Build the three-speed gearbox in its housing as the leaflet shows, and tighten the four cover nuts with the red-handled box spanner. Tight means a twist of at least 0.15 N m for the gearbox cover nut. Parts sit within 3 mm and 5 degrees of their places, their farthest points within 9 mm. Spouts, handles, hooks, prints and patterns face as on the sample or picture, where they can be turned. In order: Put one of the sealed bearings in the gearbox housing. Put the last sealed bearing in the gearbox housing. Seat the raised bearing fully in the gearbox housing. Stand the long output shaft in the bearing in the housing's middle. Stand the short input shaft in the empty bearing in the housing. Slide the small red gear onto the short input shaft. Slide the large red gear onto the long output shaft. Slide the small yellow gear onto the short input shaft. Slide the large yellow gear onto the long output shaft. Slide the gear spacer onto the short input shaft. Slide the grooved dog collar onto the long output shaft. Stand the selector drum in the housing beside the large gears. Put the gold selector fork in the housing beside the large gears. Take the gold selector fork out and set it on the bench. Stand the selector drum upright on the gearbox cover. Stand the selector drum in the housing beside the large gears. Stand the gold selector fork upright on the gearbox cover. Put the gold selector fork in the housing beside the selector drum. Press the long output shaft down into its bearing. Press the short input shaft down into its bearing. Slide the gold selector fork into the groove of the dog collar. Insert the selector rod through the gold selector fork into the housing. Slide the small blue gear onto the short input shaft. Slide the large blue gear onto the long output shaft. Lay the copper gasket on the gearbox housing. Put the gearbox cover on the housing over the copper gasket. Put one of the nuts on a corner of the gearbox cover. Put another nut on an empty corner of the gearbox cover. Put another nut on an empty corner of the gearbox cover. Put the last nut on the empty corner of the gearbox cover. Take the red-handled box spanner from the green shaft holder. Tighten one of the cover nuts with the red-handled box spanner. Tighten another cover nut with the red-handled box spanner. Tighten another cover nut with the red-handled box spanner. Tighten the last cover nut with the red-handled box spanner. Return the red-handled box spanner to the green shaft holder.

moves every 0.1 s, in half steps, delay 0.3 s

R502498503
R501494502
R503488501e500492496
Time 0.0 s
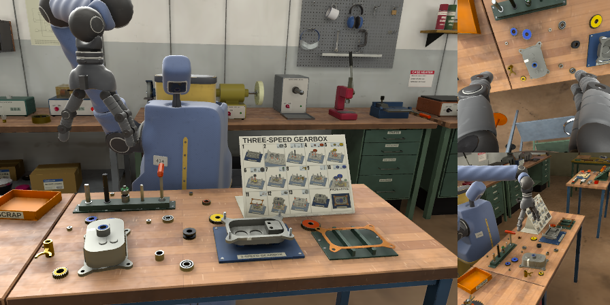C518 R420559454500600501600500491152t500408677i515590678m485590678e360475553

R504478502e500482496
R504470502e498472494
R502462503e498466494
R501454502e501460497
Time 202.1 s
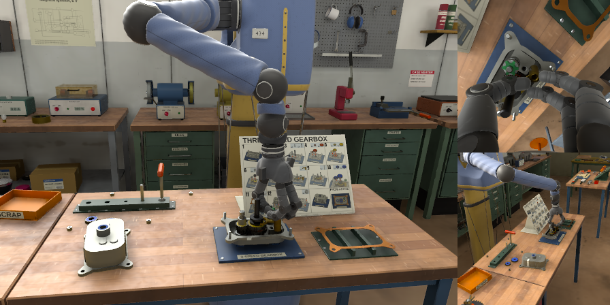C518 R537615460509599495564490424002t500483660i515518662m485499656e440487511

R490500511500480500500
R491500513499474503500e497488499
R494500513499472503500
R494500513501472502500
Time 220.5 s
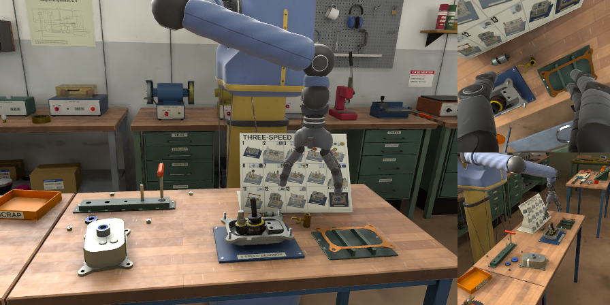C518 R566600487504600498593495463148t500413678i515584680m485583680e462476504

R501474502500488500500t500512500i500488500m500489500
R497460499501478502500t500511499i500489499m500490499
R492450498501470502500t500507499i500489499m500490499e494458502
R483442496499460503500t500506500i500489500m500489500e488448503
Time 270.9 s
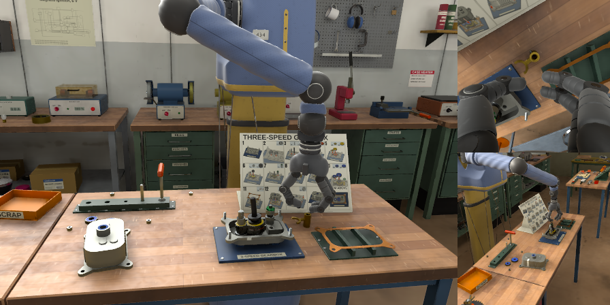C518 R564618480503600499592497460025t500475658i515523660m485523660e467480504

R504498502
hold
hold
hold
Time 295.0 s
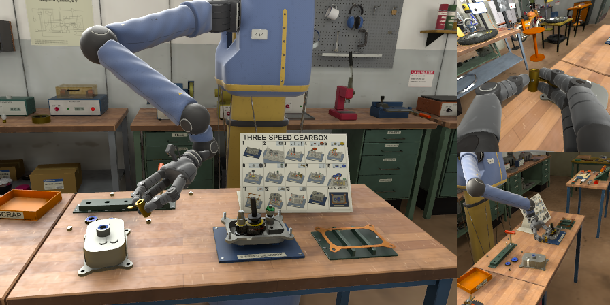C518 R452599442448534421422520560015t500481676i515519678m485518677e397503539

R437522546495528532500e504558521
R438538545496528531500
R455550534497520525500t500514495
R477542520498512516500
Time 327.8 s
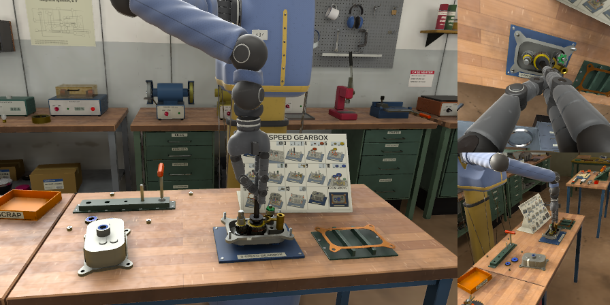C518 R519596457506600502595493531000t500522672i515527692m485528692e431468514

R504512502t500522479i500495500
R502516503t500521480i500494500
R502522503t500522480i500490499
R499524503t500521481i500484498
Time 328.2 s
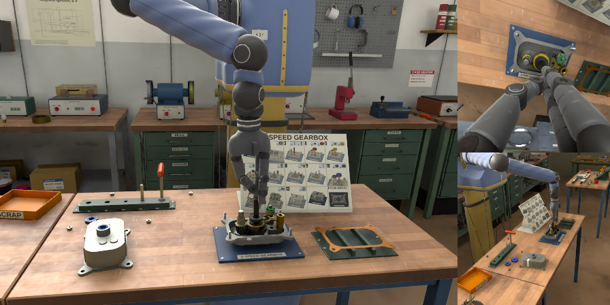C518 R519596457507600502595493531000t500522672i515526691m485528692e431468514

R499524503i500481497
R499520503t500521482i500479496
R500512504t500521481i500477496
R499506503i500477496
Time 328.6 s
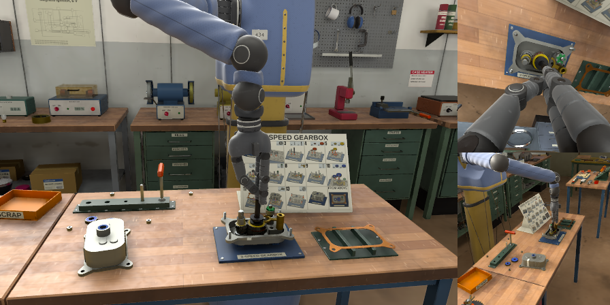C518 R519596457507600503595492531000t500522672i515527692m485528692e431469513

R498500504t500521480i500477496
R498498504t500521481i500472494
R500498504t500522480i500473495
Rt500521481i500486498
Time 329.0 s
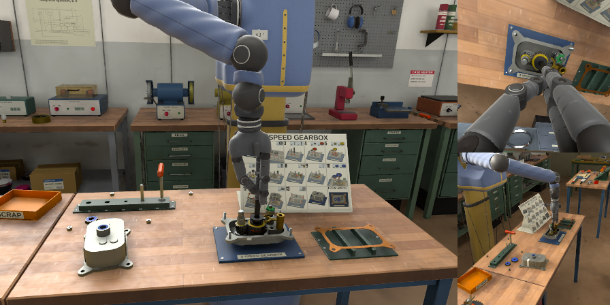C518 R520596457507600503595492531000t500521672i515526692m485528692e431469513

Rt500522480i500491499
Rt500521481i500491499
R502496503t500522480
R501490502t500521481i500490499
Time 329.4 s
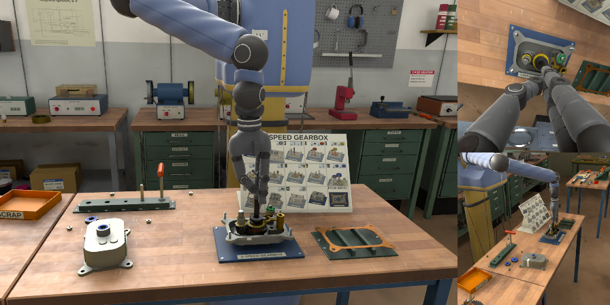C518 R519596457506600502595493531000t500521672i515525691m485527692e431468514

R497486502t500522480
R489484502
R478486500
R467492497t500521481e479492509
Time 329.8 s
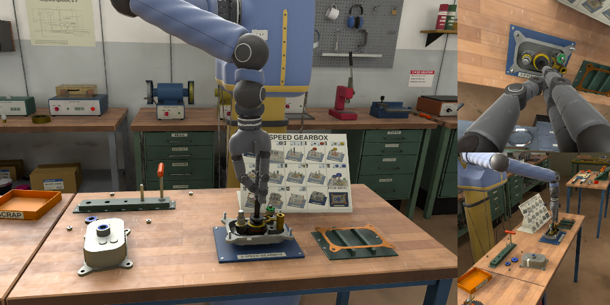C518 R519595457506600502595494531000t500521672i515527692m485527692e431467514

R459504496t500522481i500490499
R461516494t500521481
R471526495t500522480
R482532498t500521481
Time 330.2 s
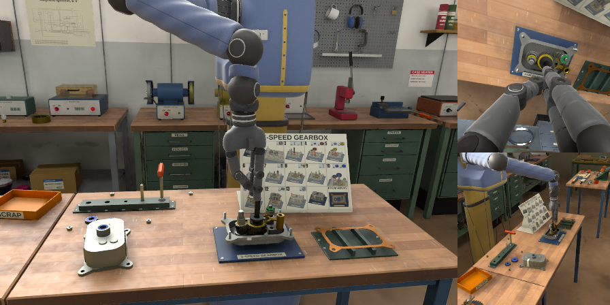C518 R514593457506600502595494531000t500521672i515527692m485527692e427465515

R493530500t500522480
R498524501t500522481
R502512503t500522480
R500506504t500522481
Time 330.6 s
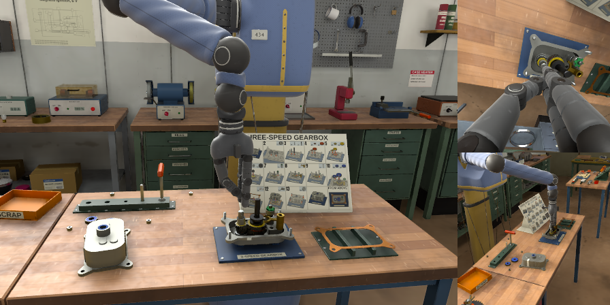C518 R507598455506600502595494531000t500521672i515527692m485527692e424468517

Rt500523480
Rt500522481
Rt500523480
Rt500522481
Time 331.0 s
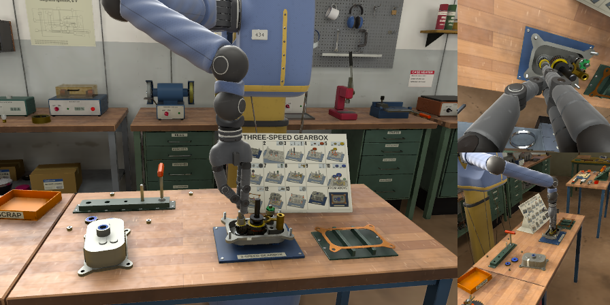C518 R507602455506600502595494531000t500521672i515527692m485527692e424471516

Rt500523480
R504500502t500522481
R504504502t500523480
R504508502t500522481
R501508502t500523480
R501496502t500522481
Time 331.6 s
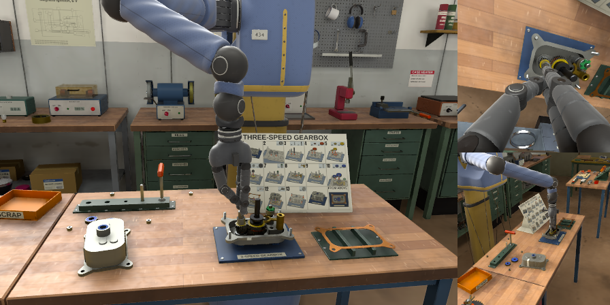C518 R507603455506600502595494531000t500522672i515527692m485527692e425471516

hold
hold
R502498503t500522480
Rt500522481
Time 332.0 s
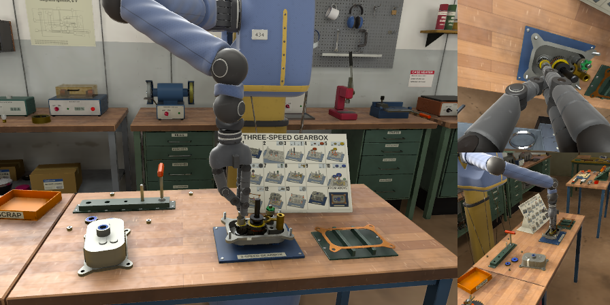C518 R507604455506600502595494531000t500522672i515528692m485528692e425472516

Rt500522480
Rt500522481
R503498501501500497500t500523480
R504500502t500522481
R504502502t500523480
R505502504t500522481
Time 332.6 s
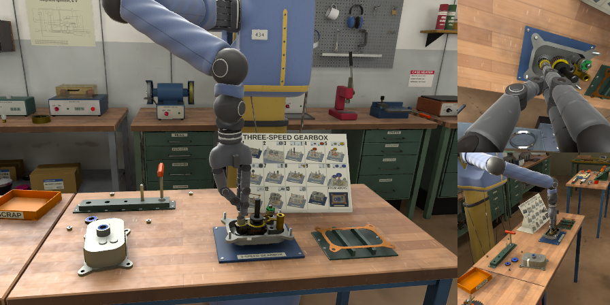C518 R507604455506600502595494531000t500522672i515528692m485528692e425472516

R506502506t500523480
R508502505t500522481
Rt500523480
R505502504t500522481
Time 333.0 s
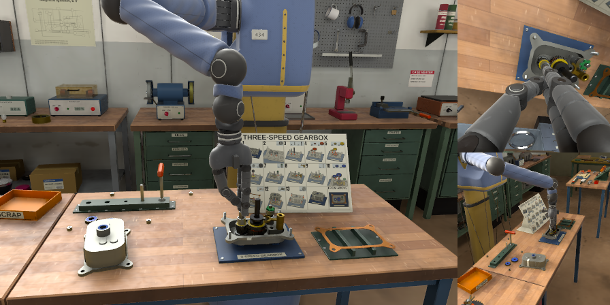C518 R508604455508600502595492531000t500522672i515528692m485528692e424472517

R503508505t500523480
R502514503t500522481
R502520503t500523480
R502526503t500522481i500487498
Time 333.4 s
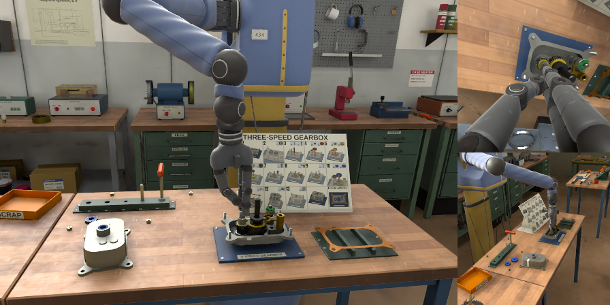C518 R508604456508600503595492531000t500522672i515528692m485528692e425473516

Rt500522480i500485498
R500526504t500521482i500483497
R499522503t500521481
R498514504t500520483i500482497m500490499
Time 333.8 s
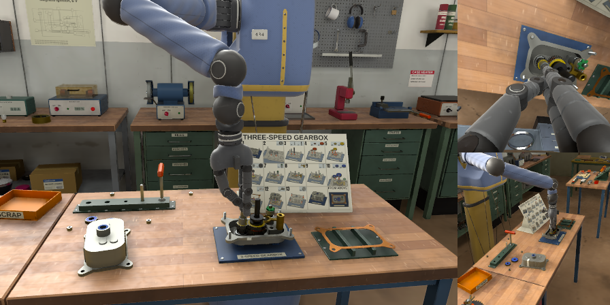C518 R509604456509599503595490531000t500522672i515528692m485528692e425473516

R499508506t500521482i500483498
R499502506t500520483i500481497
R500500504i500478496
Rt500520483i500472495
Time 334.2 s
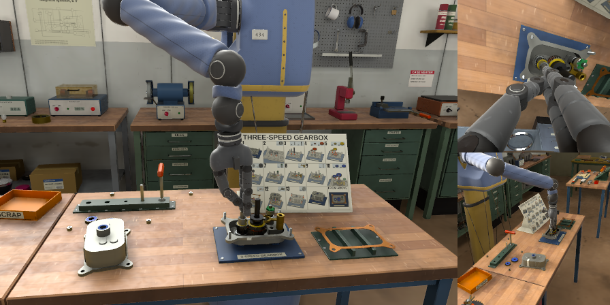C518 R509604455510599504594489531000t500523672i515527691m485529692e424474516

Rt500521482i500482497
R500500504t500520483i500489499m500489499
Rt500522481i500490499
R502494503t500521482
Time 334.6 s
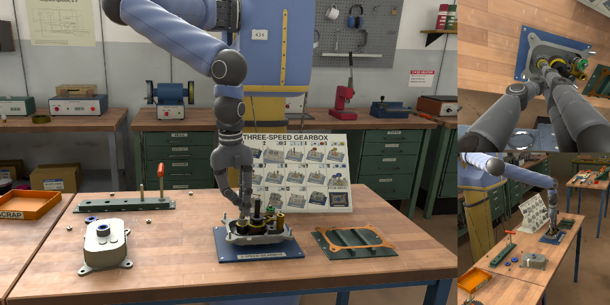C518 R509604456508600503595491531000t500522672i515526692m485528692e424473516

R502486503t500522481
R504472502t500521482
R503458501t500522481
R506450498t500521482e499474498
